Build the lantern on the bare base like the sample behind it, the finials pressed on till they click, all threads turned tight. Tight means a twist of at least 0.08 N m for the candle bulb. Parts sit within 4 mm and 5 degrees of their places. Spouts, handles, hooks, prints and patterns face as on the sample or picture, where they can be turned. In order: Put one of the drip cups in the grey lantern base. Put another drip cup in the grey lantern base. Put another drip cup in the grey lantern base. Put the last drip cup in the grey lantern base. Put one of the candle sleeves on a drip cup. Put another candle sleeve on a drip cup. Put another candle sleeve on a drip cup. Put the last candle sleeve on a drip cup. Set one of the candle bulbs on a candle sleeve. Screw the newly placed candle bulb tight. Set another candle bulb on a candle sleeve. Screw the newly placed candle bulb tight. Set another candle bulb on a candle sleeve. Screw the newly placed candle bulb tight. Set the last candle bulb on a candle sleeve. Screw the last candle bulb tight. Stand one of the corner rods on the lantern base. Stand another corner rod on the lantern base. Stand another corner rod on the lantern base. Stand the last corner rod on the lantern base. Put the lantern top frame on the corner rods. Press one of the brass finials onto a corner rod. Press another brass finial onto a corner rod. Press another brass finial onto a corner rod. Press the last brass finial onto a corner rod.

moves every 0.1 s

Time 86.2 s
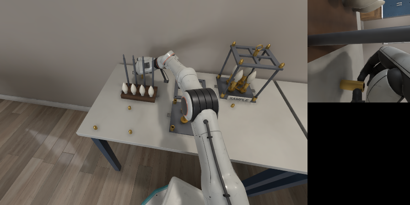C549 R483657460484570569402495482007t524544654i525585657m509561597r486558586l470557578e540587326 E527549

Rm500500496r500501496l500501497
Rm500500496r500501496l500501497
hold
Ri501492496m500501497r500501497l500501497
R500497498
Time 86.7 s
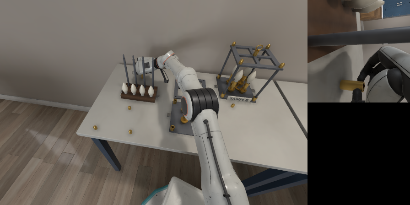C549 R483657460484570569402495482007t524544654i525585657m509561592r486559582l469558574e540587325 E527549

R501491498m500502498r499502498l500501498
R501483498
R501470499
R501459498
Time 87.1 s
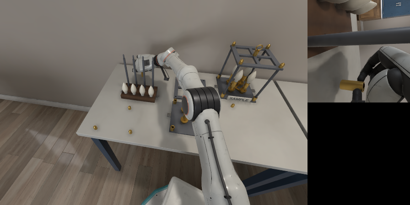C549 R483650460484570569402495482008t524544654i525584657m509563590r485560580l469559573e540584324 E527549

R502448498500501500500
R503439497500503500500
R504437497499508500500
R505435496499513500500
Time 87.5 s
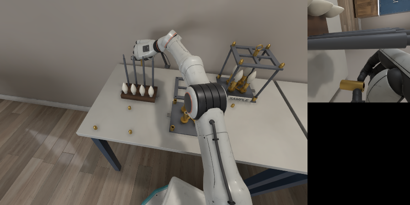C549 R484626460488570570401495488008t524544654i525584657m509563590r485561580l469559573e540576320 E527549

R507437495500517499500
R509437493501520499500
R514439491501522500500
R520442490500524500500
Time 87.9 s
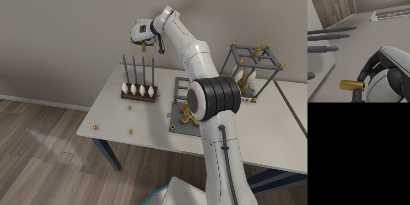C549 R490599458508571570402495517008t524544654i525584657m509563590r485561580l469559573e539562310 E527549

R528449486500525500500
R535458483501526499500
R540473478501525499500
R541487475500525499500
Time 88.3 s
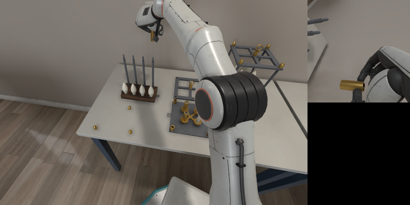C549 R505582451533571563415494552008t524544654i525584657m509563590r485561580l469559573e539550297 E527549

R538499474500524499500
R534505474500523498500
R531508472499522498500
R530509469499523498500
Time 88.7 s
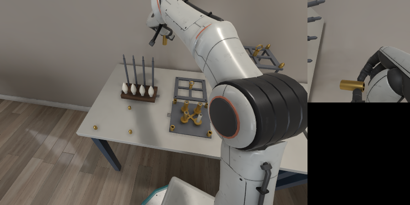C549 R521583439551571548437494577008t524544654i525584657m509563590r485561580l469559573e540542285 E527549

R530512463499526498500
R529514458499529498500
R528516453499531498500
R527518450499532498500
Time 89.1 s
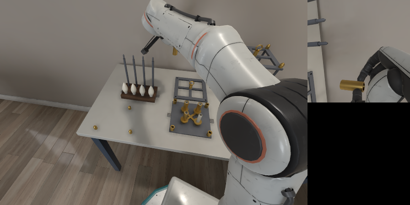C549 R533588423565571528467494594008t524544654i525584657m509563590r485561580l469559573e540538277 E527549

R526521449498532498500
R524523450498531498500
R523526449498531499500
R523529449497530499500
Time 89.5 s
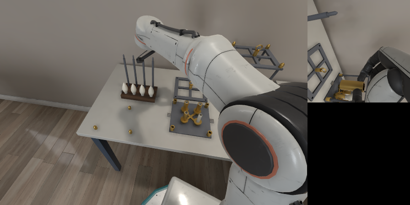C549 R544596401570571497511493599008t524544654i525584657m509563590r485561580l469559573e539537274 E527549

R524531450497529499500
R524533452497527499500
R524535453497525499500
R525537453497524499500
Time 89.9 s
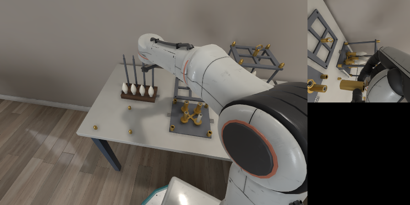C549 R554609379563572470549493587008t524544654i525584657m509563590r485561580l469559573e539537274 E527549

R524538456497521499500
R522537459497518499500
R518533467498513499500
R512527477498509500500
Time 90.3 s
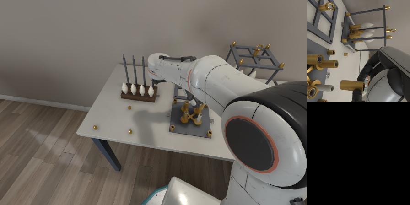C549 R564627359551571452573494568008t524544654i525584657m509563590r485561580l469559573e540538275 E527549

R506516487498505500500
hold
R501501498
hold
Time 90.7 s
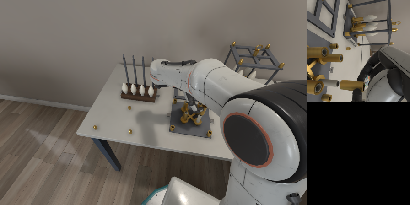C549 R565631356549570449576494565008t524544654i525584657m509563590r485561580l469559573e540538276 E527549

hold
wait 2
R500500499
hold
hold
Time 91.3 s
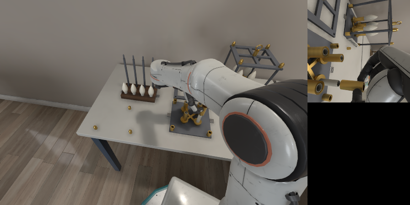C549 R565631356549570448576495565008t524544654i525584657m509563590r485561580l469559573e540538277 E527549

hold
R500502499
R499506500500500499500
R499508500
R499508500
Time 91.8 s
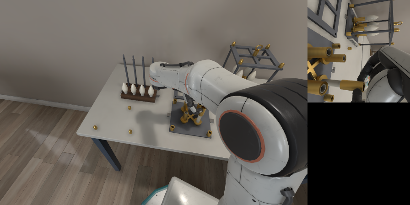C549 R564633356550570448576494565008t524544654i525584657m509563590r485561580l469559573e540539278 E527549

R500509499
R501513499
R501520499501500500500t501507497i501493497m500501499r500501499
R501525499
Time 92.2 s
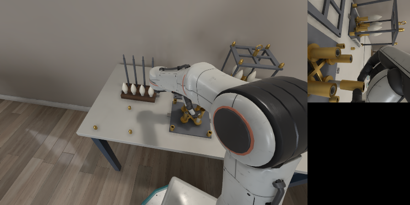C549 R564640356550570448576494565008t524544654i525584657m509564590r485561580l469559573e539540281 E527549

R500525499
R500521499
R500512499
hold
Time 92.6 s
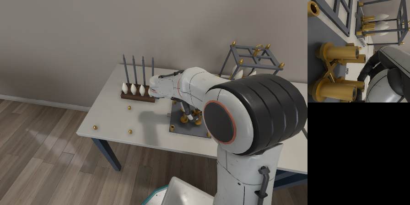C549 R564649356550570448576494565009t524545654i525585657m509564589r486561580l469559572e537543285 E527549

hold
hold
R501499499t501504499i501496499
R501496499t499500500i500499500
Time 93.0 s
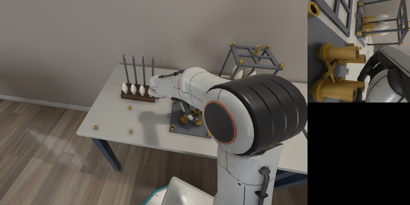C549 R564649356550570449576494565009t524545654i525585657m509564589r486561580l469559572e537542285 E527549

R500487499t500499500i500501500
R500479499t500498499i500502499
R501483499t500498499i500502499
R501493499t500497500i500503500
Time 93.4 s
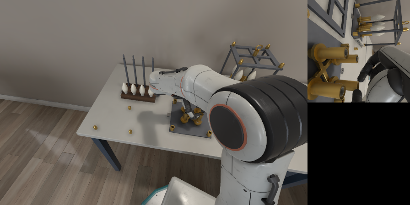C549 R564643356550570449576494565012t524542654i525587657m509564589r486561580l469559572e538541282 E527549

Rt500492501i499509500m500498506r500497504l501497503
Rt500495501i499509500m500497510r500496505l500498504
Rm500497511r500498509l501497508
Ri499503501m500501506r500500502l500499502
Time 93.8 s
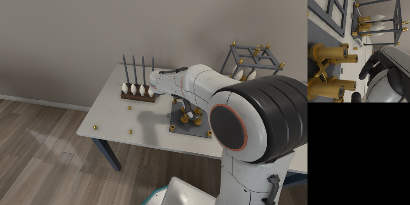C549 R564643356550570449576494565021t524536655i524596657m509561599r486558585l469557577e538541282 E527549

Rt500495508i499508510m499501511r500501501l501500501
Rt500479519i501526520m498504535r500500501
Rt501465521i504541518m498545568r500500503l501500502
Rt501460512i509539508m500582564r500501505l500500504
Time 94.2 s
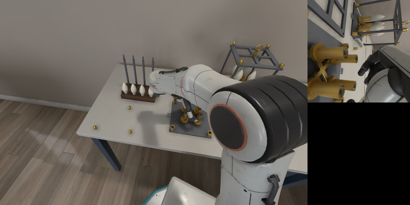C549 R564643356550570449576494565060t524515674i525625677m507569642r486558588l469556579e538541282 E527549

Rt497469502i508519502m502578536r500501504l500501504
Rt497483498i506506500r500500503l500500502
Ri503503499m501515499r500499502l501500502
hold
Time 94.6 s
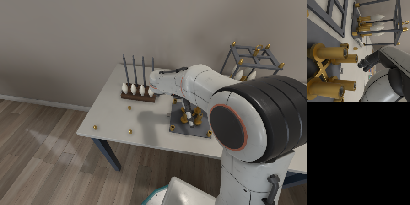C549 R564643356550570449576494565136t521484675i533646678m509647678r486558592l469556583e538541282 E527549

Rr500499502l501499502
R498496500t500504501i500500499m500495500
R492487505t500509501i500495499m500489500
R485480511t500512501i500494499m500487500
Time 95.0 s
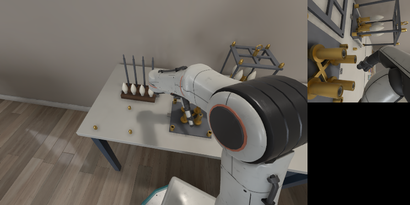C549 R563640357550570449576494565132t522489676i533640680m509644678r486557594l470555585e538541282 E527549

R480478515t500513500m500487500
R476479518t500512500i500493499m500487500
R475481518500500501500t500513500i500490499m500488500
R473482519502500502500t500513500i500489500m500488500
